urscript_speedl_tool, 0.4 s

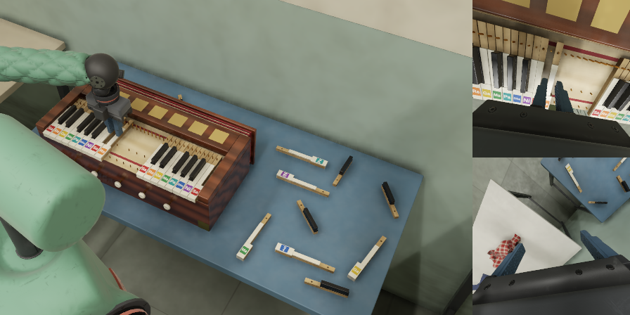R 555 805 616, 0 100 0, -40 0 92, 110. L -324 1077 1019, 0 100 0, 88 0 -47, 16. Camera 1243, 1 76 65, 100 -1 0

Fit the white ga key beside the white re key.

speedl(in_tool([0.001, -0.001, -0.001, 0.00, 0.00, 0.00]), a=5) # right
rq_move(0) # right
speedl(in_tool([0.011, 0.142, -0.025, 0.00, 0.00, 0.04]), a=5) # left
rq_move(184) # left
